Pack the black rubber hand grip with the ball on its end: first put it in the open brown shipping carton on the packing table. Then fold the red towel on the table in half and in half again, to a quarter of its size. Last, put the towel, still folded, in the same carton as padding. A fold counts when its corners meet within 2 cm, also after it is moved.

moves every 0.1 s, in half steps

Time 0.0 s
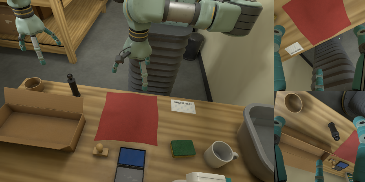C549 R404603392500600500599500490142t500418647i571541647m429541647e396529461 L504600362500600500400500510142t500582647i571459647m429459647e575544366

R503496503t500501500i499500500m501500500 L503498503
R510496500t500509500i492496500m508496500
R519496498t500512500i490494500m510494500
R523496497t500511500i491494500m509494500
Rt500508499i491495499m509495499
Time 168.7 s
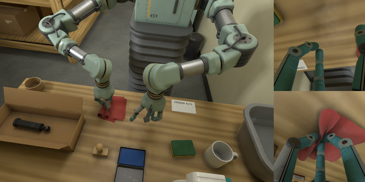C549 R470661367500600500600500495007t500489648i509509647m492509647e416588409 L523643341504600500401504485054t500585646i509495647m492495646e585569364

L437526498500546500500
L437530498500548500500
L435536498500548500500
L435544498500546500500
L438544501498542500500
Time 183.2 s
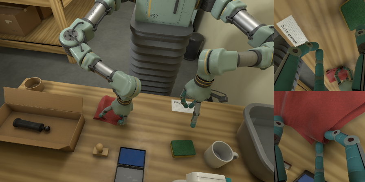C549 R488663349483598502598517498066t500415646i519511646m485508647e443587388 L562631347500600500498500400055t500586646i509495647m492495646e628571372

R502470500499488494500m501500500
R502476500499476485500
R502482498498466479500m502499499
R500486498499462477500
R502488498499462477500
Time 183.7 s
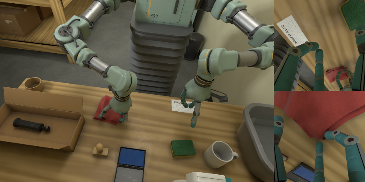C549 R489658348492600499599508514065t500415646i519511646m486508647e438585390 L563630347500600500498500400055t500586646i509495647m492495646e628571372

R502488498500464480500
R502490498500472484500
R502492500500482490500
R502496502499490494500
R502496502
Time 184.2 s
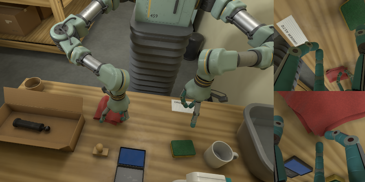C549 R489657348502600499595498532065t500415646i519511646m487508646e434585392 L562630347500600500498500400055t500586646i509495647m492495646e628571372

hold
hold
Rt500506501i503502500m490505500
Rt500515504
Rt500518504m490506500
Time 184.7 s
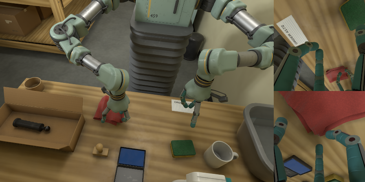C549 R489657348503600499594497533066t500425649i521512646m479512646e434585393 L562630347500600500498500400055t500586646i509495647m492495646e628571372

Rt500518502m488507500
Rt500515500m489506500
Rt500514499
Rt500514497
Rt500512497
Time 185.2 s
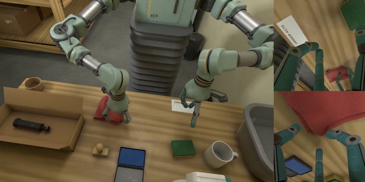C549 R489657348503600499594497533058t500450648i521512646m467518646e434585393 L562630347500600500498500400055t500586646i509495647m492495646e628571372

hold
hold
hold
R510516502499496504500
R516532503501494506500
R516542503501494506500
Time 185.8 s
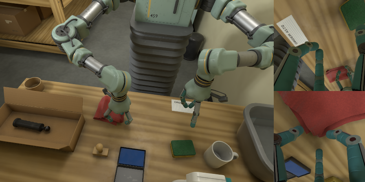C549 R491660348501600499594499535056t500455646i521512646m467518646e435586392 L562630347500600500498500400055t500586646i509495647m492495646e628571372

R510538502
R503526503
R502516502
R500508502
R500506502
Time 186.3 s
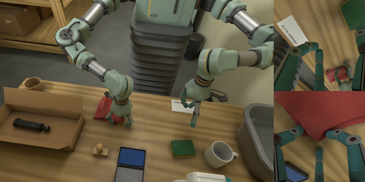C549 R492664348500600499593500536055t500455646i521512646m467518646e438589391 L562630347500600500498500400055t500586646i509495647m492495646e628571372

hold
hold
Rt500518501
Rt500516502
Rt500517501
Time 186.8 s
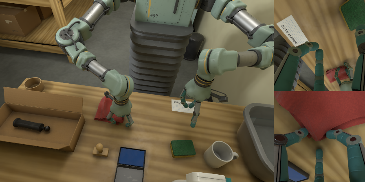C549 R491664347499600499594501535048t500467648i522513646m467518646e438589391 L562630347500600500498500400055t500586646i509495647m492495646e628571372

Rt500518499
hold
hold
hold
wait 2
R501498504
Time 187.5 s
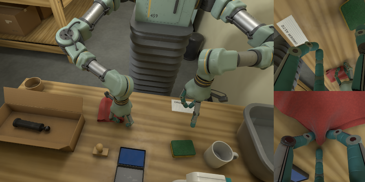C549 R491664347500600499593501536037t500483646i521512646m467518646e438589391 L562630347500600500498500400055t500586646i509495647m492495646e628571372

R501488504
R500474502
R498460500
R498448502500508500500
R496448509500518500500
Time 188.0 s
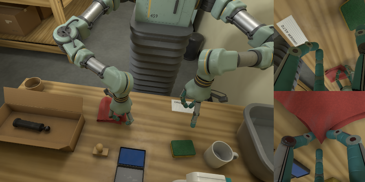C549 R491658347500600499594500534037t500483647i522512646m467518646e437586391 L562630347500600500498500400055t500586646i509495647m492495646e628571372

R491458525500528500500
R483476541500534500500
R477488556500540500500
R476494562502542500500e461508530
R479494559502540500500e465506527
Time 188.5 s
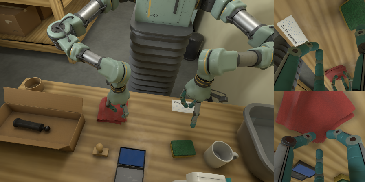C549 R488654355500600499599500512037t500483647i522512646m467518646e431585395 L562630347500600500498500400055t500586646i509495647m492495646e628571372

R481496549502532500500e473504523
R488496534500520500500
R494498517500510500500
R498498508
hold
hold
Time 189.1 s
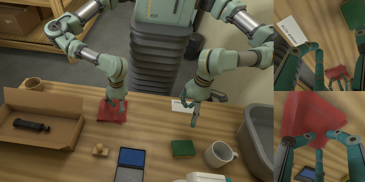C549 R486654361500600500600500497037t500483647i522512646m467518646e426586398 L562630347500600500498500400055t500586646i509495647m492495646e628571372

Rt500484500i492495501m509496502
Rt500477503m508496503
Rt500471504i491495501m508496503
Rt500471501i492495499m509495501
Rt500471498m511493499
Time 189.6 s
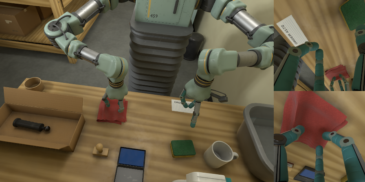C549 R485654361500600500600500497044t500452650i512507648m476514650e426586398 L562630347500600500498500400055t500586646i509495647m492495646e628571372

Rt500476497i496498499m512493498
Rt500484498m512493498
Rt500489499m508495498
Rt500491499
Rm502499499
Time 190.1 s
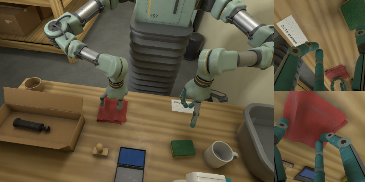C549 R485654361500600500600500497049t500423647i509505647m491505647e426586398 L562630347500600500498500400055t500586646i509495647m492495646e628571372

hold
hold
Rt500509500i509505499m492505499
Rt500512500i508505499
Rt500513500i513507502m487507502
Rt500510500i516509504m484509504
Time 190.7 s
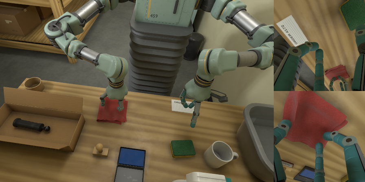C549 R486654361500600500600500497055t500432647i517510646m483510646e426586398 L562630347500600500498500400055t500586646i509495647m492495646e628571372

Ri516509503m484509503
Ri515509502m485509502
Ri514508500m486508500
Ri514508499m486508499
Ri513508498m487508498
